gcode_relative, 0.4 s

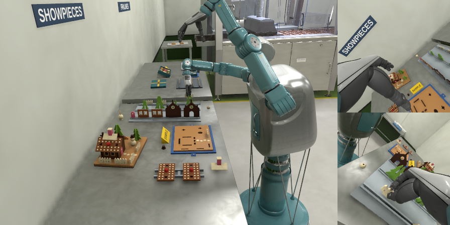R 515 -403 87, 0 0 -100, 6 100 0, 1, tips 15 39 125, 22 55 125, 4 55 125. L 496 9 525, 6 0 -100, -100 0 -6, 96, tips 15 12 123, 21 -106 124, 4 -106 125. Base. Camera 531 1386 711, 7 -92 -39, -100 -5 -6

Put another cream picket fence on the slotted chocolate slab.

T1 G91 G1 X0.0 Y0.3 Z76.3 A0.0 B0.0 C0.0 S0.0
